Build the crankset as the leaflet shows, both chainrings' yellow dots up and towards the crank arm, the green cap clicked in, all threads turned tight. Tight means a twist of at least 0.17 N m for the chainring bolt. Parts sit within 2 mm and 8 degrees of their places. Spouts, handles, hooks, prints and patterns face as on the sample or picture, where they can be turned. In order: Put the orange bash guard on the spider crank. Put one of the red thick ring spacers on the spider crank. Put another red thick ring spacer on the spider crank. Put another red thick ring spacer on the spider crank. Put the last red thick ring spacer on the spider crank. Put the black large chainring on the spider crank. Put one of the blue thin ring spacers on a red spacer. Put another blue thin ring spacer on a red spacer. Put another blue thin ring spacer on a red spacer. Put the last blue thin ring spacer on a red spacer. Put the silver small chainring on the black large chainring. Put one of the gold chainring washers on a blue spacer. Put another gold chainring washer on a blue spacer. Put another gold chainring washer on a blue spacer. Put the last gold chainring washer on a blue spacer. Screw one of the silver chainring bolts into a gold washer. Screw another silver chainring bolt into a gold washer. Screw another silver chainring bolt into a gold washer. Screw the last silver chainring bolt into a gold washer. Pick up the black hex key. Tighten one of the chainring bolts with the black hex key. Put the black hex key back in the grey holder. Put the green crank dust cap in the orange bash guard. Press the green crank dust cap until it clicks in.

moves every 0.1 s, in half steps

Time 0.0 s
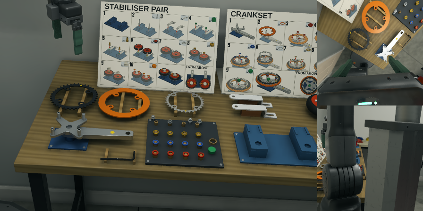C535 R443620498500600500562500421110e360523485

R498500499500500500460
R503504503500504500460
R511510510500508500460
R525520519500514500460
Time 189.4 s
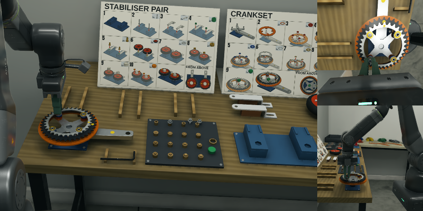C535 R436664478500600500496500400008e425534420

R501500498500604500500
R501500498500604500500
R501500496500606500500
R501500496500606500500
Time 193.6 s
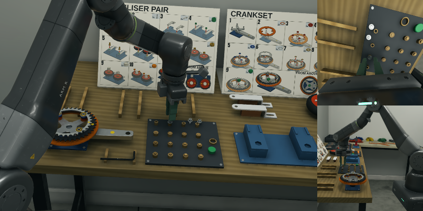C535 R519673488500600500527500404020e469555437

hold
hold
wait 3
R496496499
hold
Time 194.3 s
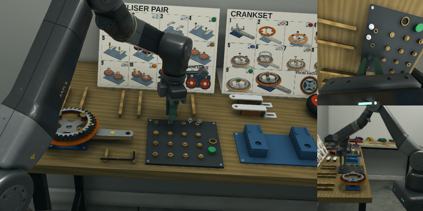C535 R519673488500600500527500404020e469555437

hold
hold
R498508499
R497516501
R498520499
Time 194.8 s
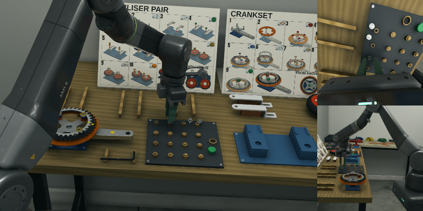C535 R519674488500600500527500404020e470556438

R498518499
R499510497
R499502497
R499498497
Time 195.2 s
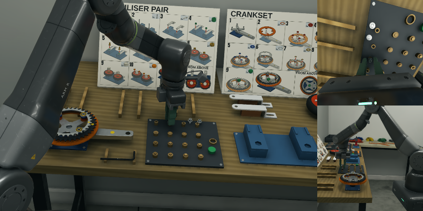C535 R519677488500600500527500404020e470557439

R498498499500500500481
hold
R499498497
hold
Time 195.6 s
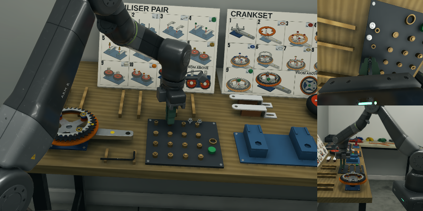C535 R519677488500600500527500404009e470557439

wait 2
R498496499
R498486499
R497470497502498501500
R487450494502492501500
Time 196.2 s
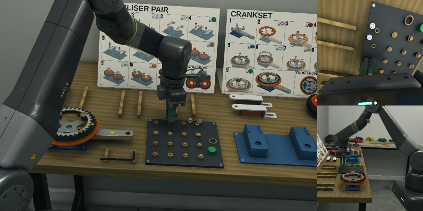C535 R519675489500600500528500404009e470556438

R474436489500486500500
R457440484498476499500
R446452480500468500500
R440466478500466500500
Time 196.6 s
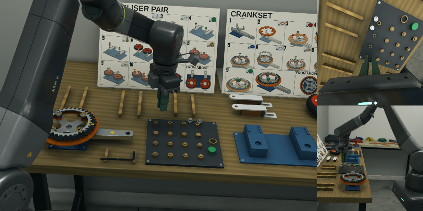C535 R511662486500600500544500410009e462547431

R438474477500466500500
R438482477500466500500
R440486478500466500500
R440490478500464500500
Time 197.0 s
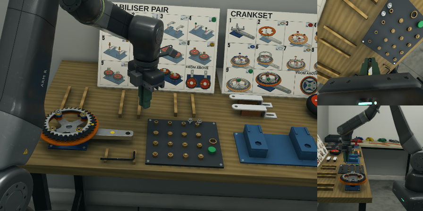C535 R497658481500600500566500425009e454540425

R439492475500464500500
R438494477500466500500
R438496477500466500500
R440498478499464502500
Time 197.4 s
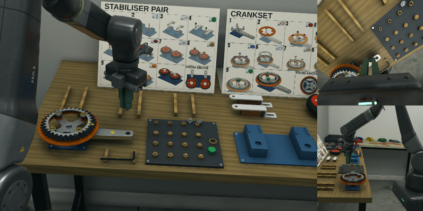C535 R486657477500600500582500443009e446535419

R440498478499464502500
R440498478500466500500
R439498475500466500500
R439498475500466500500
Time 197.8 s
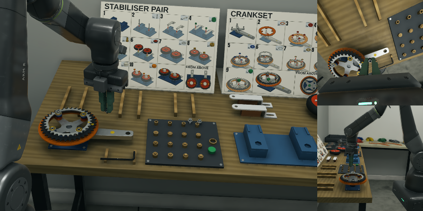C535 R471657472500600500596500471009e440532414

R440500478500466500500
R439500480500464500500
R440498478499464502500
R440498478499466502500
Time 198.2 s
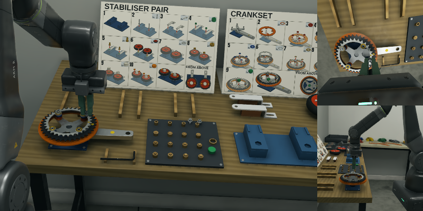C535 R457657467500600500600500498009e434530409

R440500478500466500500
R440500478500464500500
R440500478500466500500
R442502479501466503500
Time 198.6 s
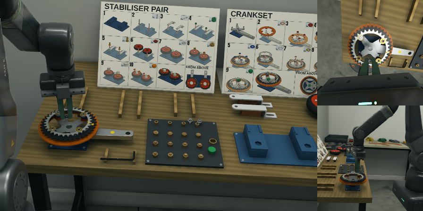C535 R444657462501600500597499524009e429528405

R447504480501468503500
R466510487500480500500
R484512492500490500500
R494508498
